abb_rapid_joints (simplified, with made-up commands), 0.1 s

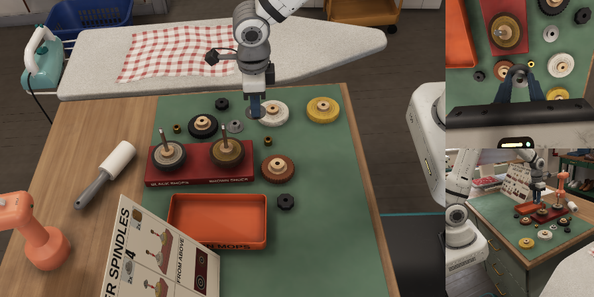R joints -1 23 107 0 50 1, 562 12 190, 1 0 -100, 1 -100 0, 27. Torso joints 600. Base. Camera 542 739 903, 10 -64 -76, -99 -3 -10
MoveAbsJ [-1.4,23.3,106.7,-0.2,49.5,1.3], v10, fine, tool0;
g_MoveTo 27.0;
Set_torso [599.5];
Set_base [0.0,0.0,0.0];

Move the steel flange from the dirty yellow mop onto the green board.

MoveAbsJ [0.3,22.7,115.7,-0.4,41.3,-0.3], v400, fine, tool0;
g_MoveTo 0.2;
